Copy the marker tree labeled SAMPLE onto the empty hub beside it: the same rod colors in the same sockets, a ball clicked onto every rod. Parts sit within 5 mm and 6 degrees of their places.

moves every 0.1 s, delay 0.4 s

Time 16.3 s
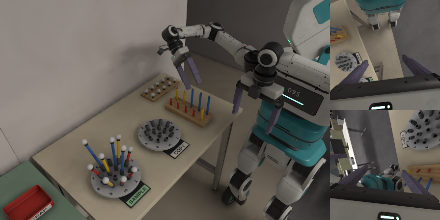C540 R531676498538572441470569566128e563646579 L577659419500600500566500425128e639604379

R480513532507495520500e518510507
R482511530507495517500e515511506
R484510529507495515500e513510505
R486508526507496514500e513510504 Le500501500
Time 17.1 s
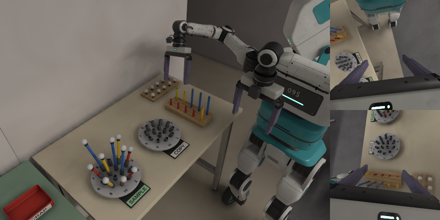C540 R511689527490590458428522565128e580653587 L577659419500600500566500425128e639604379

R496503511504498505500e506505501
R497503508503499504500e503504500
R498502505
hold
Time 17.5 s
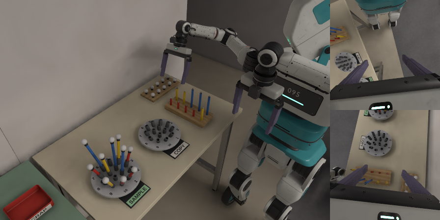C540 R507691535479591465422506563128e585657588 L577659419500600500566500425128e639604379

R499500501
hold
R500500500501499500500
hold
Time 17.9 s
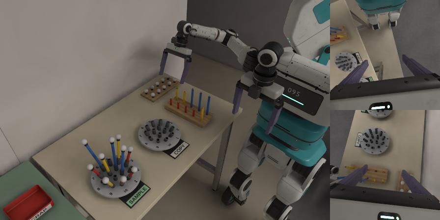C540 R506692538475591468421500562128e587659588 L577659419500600500566500425128e639604379

R500506500500500500460
R500516500500500500460
R500527500500500500460
R500537500e509505501
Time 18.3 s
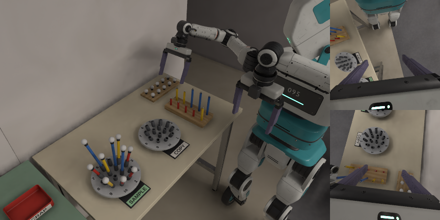C540 R506692538475592468421500561128e586659588 L577659419500600500566500425128e639604379

R499537500500500501460e510508501
R499529500500500501460
R500518500500500500460
R501507500500500500472
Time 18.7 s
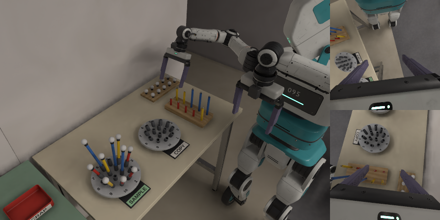C540 R506701538476592468421500561108e588659588 L577659419500600500566500425128e639604379

hold
hold
R500500500
R500505500
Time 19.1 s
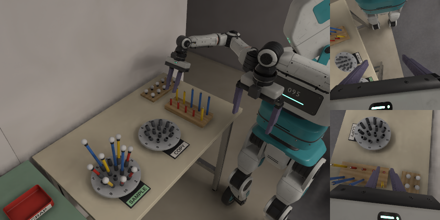C540 R506712538475591468421500561030e591661589 L577659419500600500566500425128e639604379

R500514500
R499523500
R500530500e503505500
R500532500e501508499
R500530500
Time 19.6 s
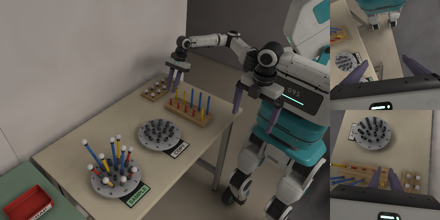C540 R506713538475591468421500561030e591661589 L577659419500600500566500425128e639604379

R500526500
R500521500
R500514500
R500506501
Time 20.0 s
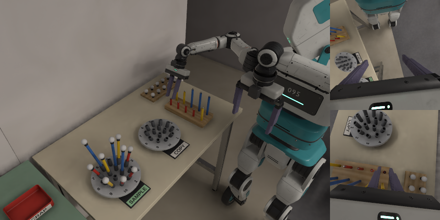C540 R506725538475591468421500561030e592663589 L577659419500600500566500425128e639604379

hold
R500500500
R500500500500500500470
hold
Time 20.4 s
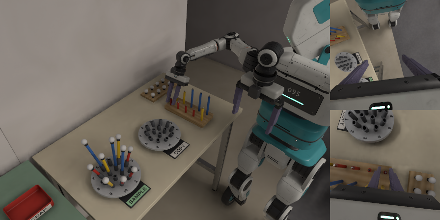C540 R506735538475591468421500561030e591663588 L577659419500600500566500425128e639604379

hold
hold
hold
hold
hold
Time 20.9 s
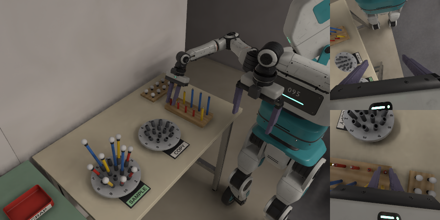C540 R506735538475591468421500561012e591663588 L577659419500600500566500425128e639604379

hold
R500490499
R500479499
R498471496500501499500e497498500
R495469491500502498500e487498498
R487474479502503496500e469493495
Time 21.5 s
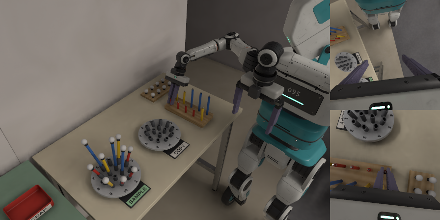C540 R506734538475591468421500561011e591663588 L577659419500600500566500425128e639604379

R480481468503504494500e453489490
R476485463503506493500e445487484
R475486462503506493500e445488479
R476488461503506493500
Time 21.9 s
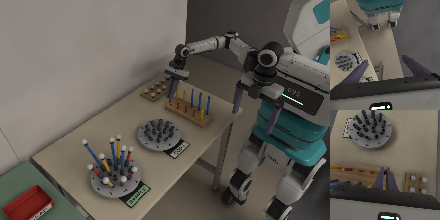C540 R504722535476592469422501563011e590662588 L577659419500600500566500425128e639604379

R476490460503506494500
R476494460504506494500
R475497460504506493500
R475499459503506493500
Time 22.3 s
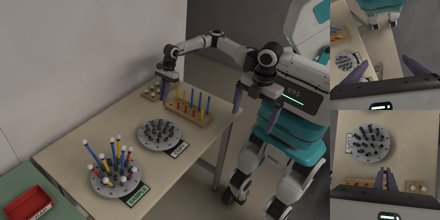C540 R494715519484596475428506569011e567657582 L577659419500600500566500425128e639604379

R475502459503506494500
R476505460503506494500
R476507461503506494500e470494445
R476509462503506494500e474493440
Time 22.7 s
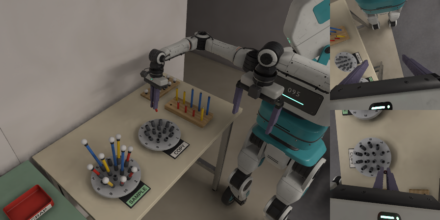C540 R483713501493598482436510576011e546652566 L577659419500600500566500425128e639604379

R478509465503505495500e480498441
R487511476502504497500
R497515488501502499500
R500511497501501500500
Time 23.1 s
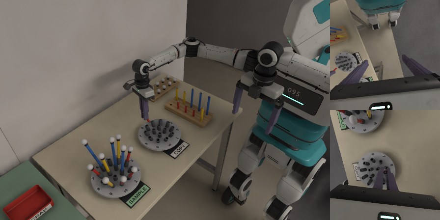C540 R473715483503599486444513582011e531649543 L577659419500600500566500425128e639604379

hold
hold
hold
hold
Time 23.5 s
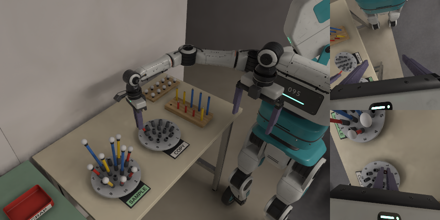C540 R469721474507599489449513585011e525650525 L577659419500600500566500425128e639603379

R500501501
R501503501499500500500
R502504501
R503505501
R503505501
R502505500
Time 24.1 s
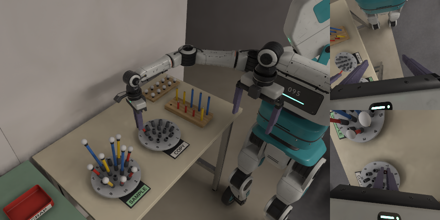C540 R469721474507599489449513585011e525650525 L577659419500600500566500425128e639603379

R502505500
R503505501
R503505501
R502505501500500499500
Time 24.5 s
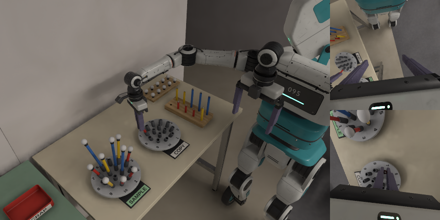C540 R470723474507599489449513585011e525651526 L577659419500600500566500425128e639603379

R502505501
R503505501
R503505501
R502504501
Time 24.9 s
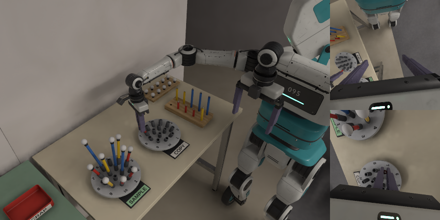C540 R471725475507599489449513585011e526652528 L577659419500600500566500425128e639603379

hold
hold
R500500500
R500500500500500500500
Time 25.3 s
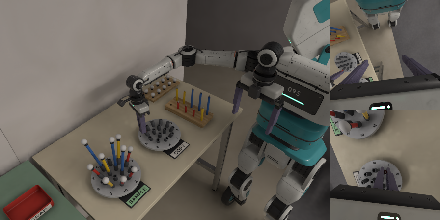C540 R472727475508599489449514585011e526653528 L577659419500600500566500425128e639603379

hold
hold
R500500500500500500519
hold
hold
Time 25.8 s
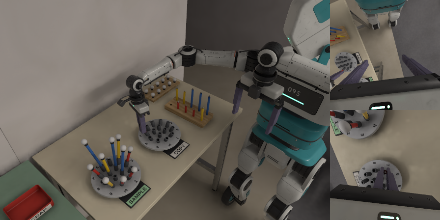C540 R472727475508599489449514585011e526653528 L577659419500600500566500425128e639603379

hold
hold
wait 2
R497493499
R493484498
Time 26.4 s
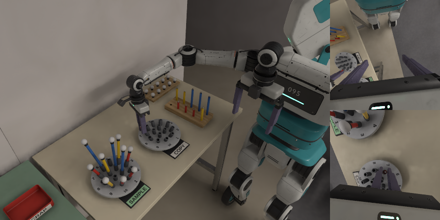C540 R472727475508599488449514585029e526653528 L577659419500600500566500425128e639603379

R489476497
R488472497501500500500
R495470507500496501500
R506472521499491502500
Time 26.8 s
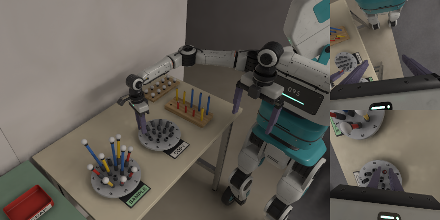C540 R471725475508599488449514585030e526653528 L577659419500600500566500425128e639603379

R517477534499488503500
R524483540498486503500
R528486543498484503500
R530487543498484503500
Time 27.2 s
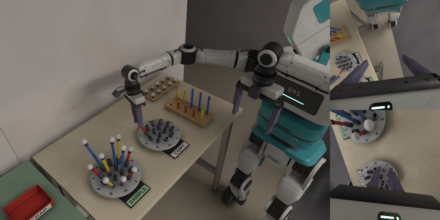C540 R468713476507599489446513583030e525649524 L577659419500600500566500425128e639603379

R530489543498484503500
R530491544498483503500
R530494544498483502500
R530497544498483502500
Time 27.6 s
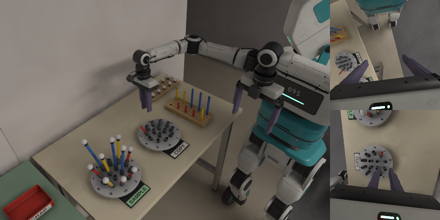C540 R478705494504599487428511568030e532647547 L577659419500600500566500425128e639603379

R531501544498484503500
R531504545498484503500e542515530
R530506545498483503500e542518525
R530508543498483503500
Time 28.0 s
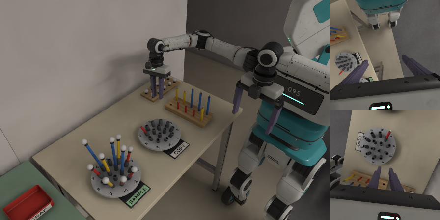C540 R491702513501599485413508548030e546651566 L577659419500600500566500425128e639603379

R529509542498484503500
R528509542498485502500e542505515
R522511532499488502500e533500510
R513515519500493501500
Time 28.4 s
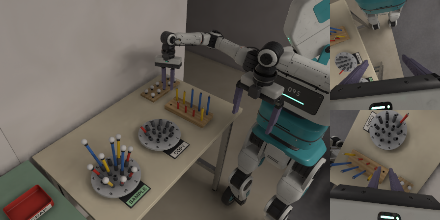C540 R504704533499598482403504525030e565657580 L577659419500600500566500425128e639603379

R506513508500497500500
hold
hold
R500500500
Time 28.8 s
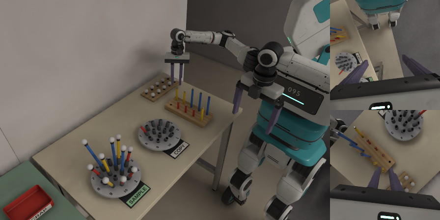C540 R515708548499598479400500505030e583660587 L577659419500600500566500425128e639603379

hold
R500508500
R500518500
R500526501
R500529501
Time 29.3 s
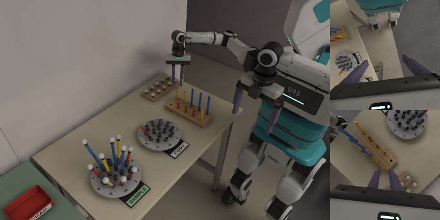C540 R515711549499598479400500504030e586660588 L577659419500600500566500425128e639603379

R500528500e503505500
R500524500e500506499
R499515500
R500506500
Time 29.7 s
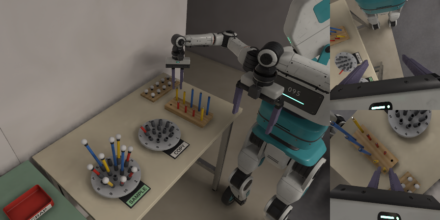C540 R515718549500598479400500504030e586661588 L577659419500600500566500425128e639603379

hold
R500500500500500500470
hold
hold
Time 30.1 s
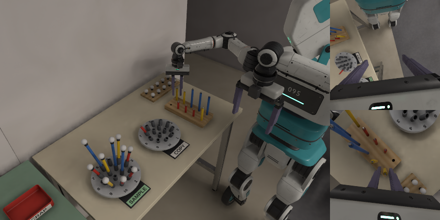C540 R515728550500598479400500504030e587662588 L577659419500600500566500425128e639603379

hold
hold
hold
hold
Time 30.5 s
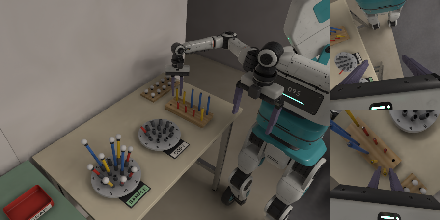C540 R515728550499598479400500504030e587662588 L577659419500600500566500425128e639603379

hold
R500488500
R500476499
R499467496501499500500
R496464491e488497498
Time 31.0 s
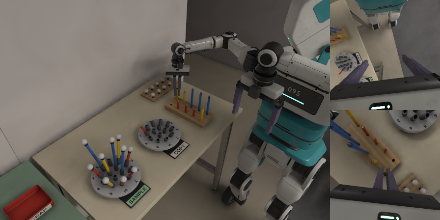C540 R515728550499598479400500504011e587662588 L577659419500600500566500425128e639603379

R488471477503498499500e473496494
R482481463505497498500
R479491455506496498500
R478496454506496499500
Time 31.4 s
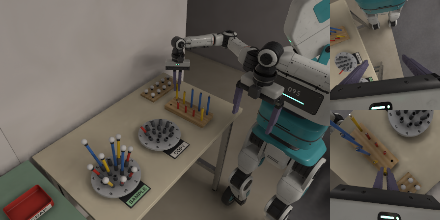C540 R515717548499598480400500503012e586660588 L577659419500600500566500425128e639603379

R477497454506496499500
R478497453506496499500
R480498452506496500500
R482498452506496500500
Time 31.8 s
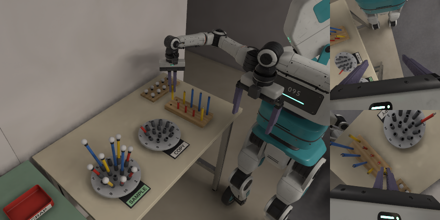C540 R506710530503599489400502498011e565655581 L577659419500600500566500425128e639603379

R484497452506496499500
R486497451506495499500
R489497450506495500500e470490452
R491497449506496500500
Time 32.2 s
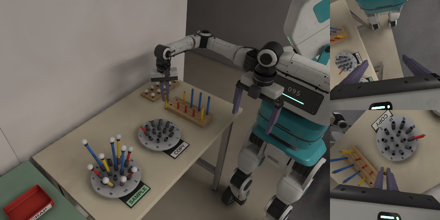C540 R498709511505600497400504493011e549651569 L577659419500600500566500425128e639603379

R494496449505496499500
R496498449505496499500
R496498449506496500500
R496499449506496499500
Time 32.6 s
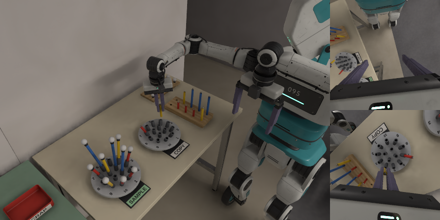C540 R493708490506600507401507487011e533648549 L577659419500600500566500425128e639603379

R497504453506496499500
R498512462505496500500
R498519480
R499520497501499500500
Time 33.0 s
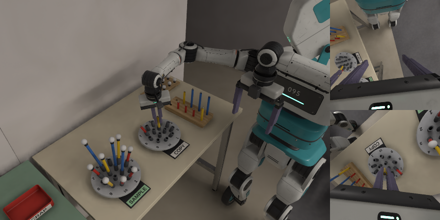C540 R491706467508598517402511482011e525645524 L577659419500600500566500425128e639603379

R500513504
R500505502
hold
hold
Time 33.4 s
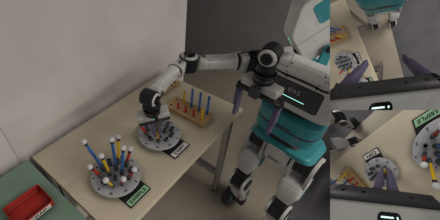C540 R491712454508597523403513478011e525647502 L577659419500600500566500425128e639603379

hold
R500501501
R500503502
R500505502
R500505503
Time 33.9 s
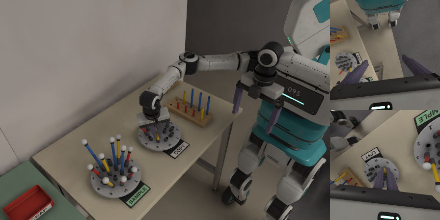C540 R491714455508597524403514478011e525648503 L577659419500600500566500425128e639603379

R500505503
R500505503500500500500
R500505503
R500505503
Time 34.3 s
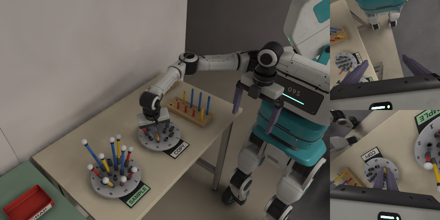C540 R490716455508597523403513478011e525649503 L577659419500600500566500425128e639603379

R500505503
R500505503
R500505504
R501505504
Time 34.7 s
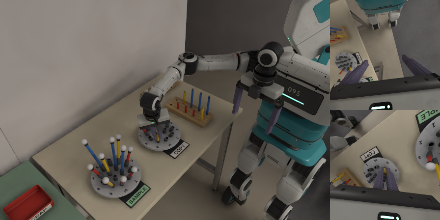C540 R491718456508597523403513478011e524650505 L577659419500600500566500425128e639603379

R501505503
R500505503
hold
hold
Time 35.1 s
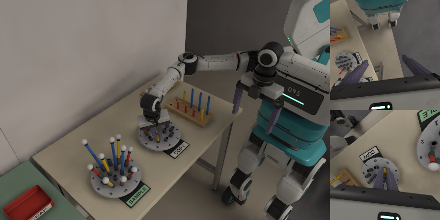C540 R491720457508597523403513478011e524651506 L577659419500600500566500425128e639603379

hold
R500506504
R500507504
hold
hold
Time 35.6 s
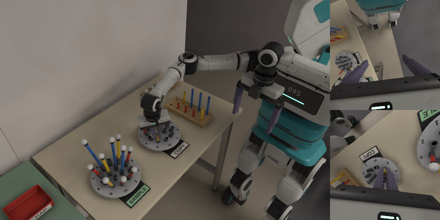C540 R491720457508597523403513478011e524651506 L577659419500600500566500425128e639603379

R500502502
R500497499
R500491497
R500486495
R500486494
R500488495
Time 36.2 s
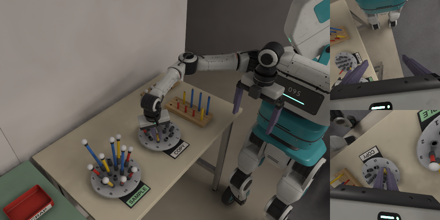C540 R491720457508597523403513478011e524651506 L577659419500600500566500425128e639603379

R500493497
hold
hold
hold
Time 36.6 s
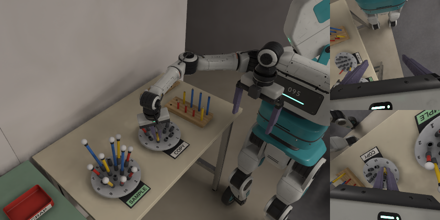C540 R490716456508597523403513478011e525649504 L577659419500600500566500425128e639603379

R500502500
R500504501
R500505502
R500505503
R500505503
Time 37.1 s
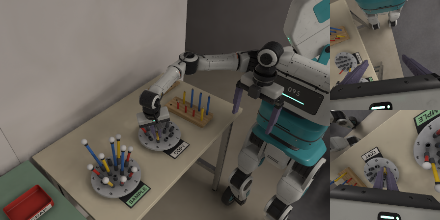C540 R490714455508597523403513478011e525648503 L577659419500600500566500425128e639603379

R500506503
R500505502
R500505502
R501505502
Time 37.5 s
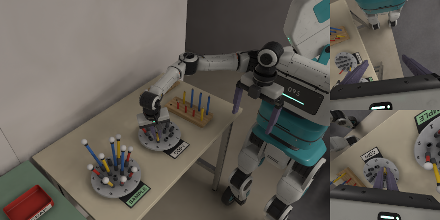C540 R490716456508597523403513478011e525649504 L577659419500600500566500425128e639603379

R501505503
R500505503
R500505503
R500505503
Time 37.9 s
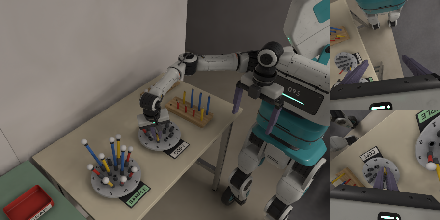C540 R490718457508597523403513478011e524650505 L577659419500600500566500425128e639603379

R500505503
hold
R500500500
hold
